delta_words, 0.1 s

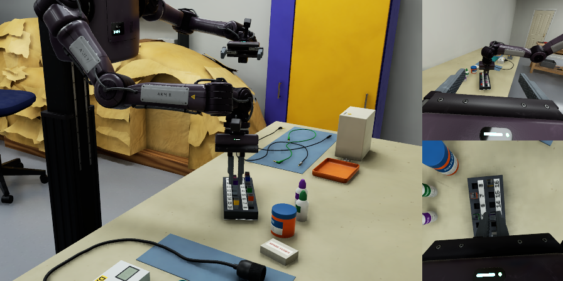R 73 484 1079, 0 95 -31, -100 0 1, 12. L 103 222 1507, -15 8 -98, -99 1 16, 110. Camera 555, 1 33 94, 100 -2 0

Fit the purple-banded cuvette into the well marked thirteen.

R down 3 close 4 L right 0 tipaway 0
